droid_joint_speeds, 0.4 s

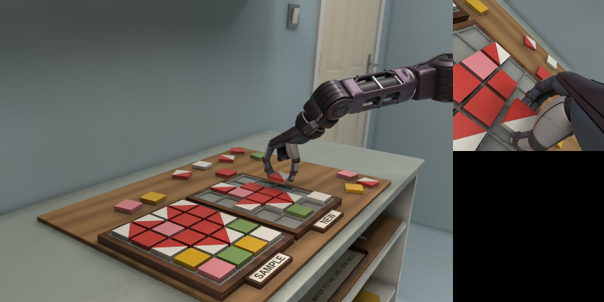R joints 97 39 -105 98 61 -60 65, 583 -110 58, 0 0 -100, 100 9 0, 35, tips 13 14 105, 20 62 106, 6 62 105, -8 34 48, -18 34 44. Torso joints 567. Base. Camera 101 652 360, 62 -74 -27, -76 -65 4

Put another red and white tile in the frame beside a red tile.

[-0.09, 0.00, -0.02, 0.00, -0.11, 0.04, 0.05, 0.53, -0.002, -0.037, 0.005, 0.001, 0.024, 0.003, 0.001, 0.020, 0.004, 0.001, -0.001, -0.001, -0.001, 0.000, 0.000, 0.000, 0.000, 0.000, 0.000]
